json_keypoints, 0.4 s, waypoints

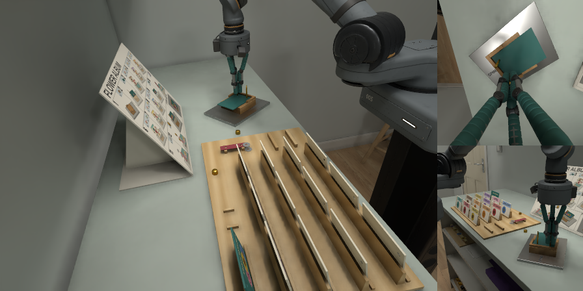R 419 -376 62, 1 0 -100, 72 69 0, 4. Camera 606 514 461, -9 -81 -58, -98 17 -9
{"arm": {"points": [418.4, -375.6, 181.9, 410.7, -383.9, 61.9, 427.6, -367.6, 61.9]}}

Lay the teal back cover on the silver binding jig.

{"arm": {"points": [417.1, -376.4, 180.5, 410.7, -383.4, 60.4, 425.1, -369.6, 60.5]}}
